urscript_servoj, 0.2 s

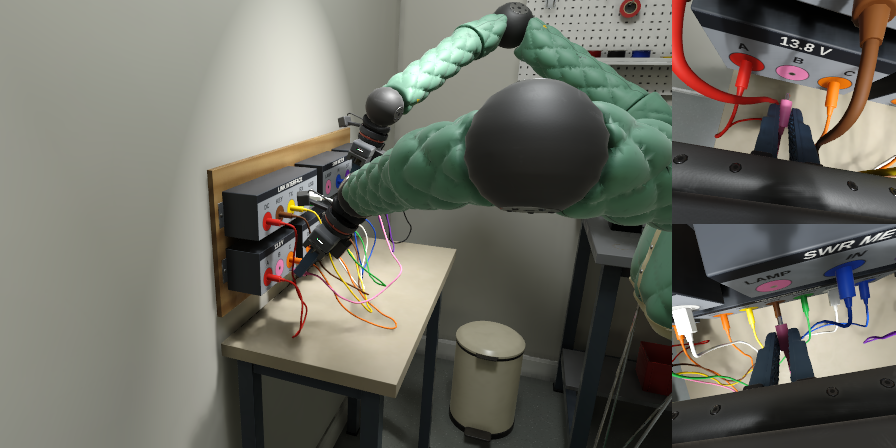R joints 129 20 -127 103 -80 56 75, 817 0 1044, 38 1 -93, 0 -100 0, 12. L joints 114 52 -124 115 -120 56 75, 823 269 928, 59 0 -81, 0 -100 0, 12. Torso joints 583. Base. Camera 424 1116 1321, 34 -89 -30, -93 -36 1
servoj([2.2440, 0.3482, -2.2218, 1.7951, -1.4032, 0.9775, 1.3094]) # right
rq_move(228) # right
servoj([1.9904, 0.9032, -2.1572, 2.0103, -2.0916, 0.9795, 1.3137]) # left
rq_move(228) # left
set_torso([0.583])
set_base([0.000, 0.000, 0.0000])

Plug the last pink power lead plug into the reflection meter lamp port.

rq_move(255) # right
servoj([1.9804, 0.8897, -2.1485, 1.9769, -2.0795, 0.9702, 1.2953]) # left
rq_move(255) # left
set_base([0.000, 0.000, 0.0003])
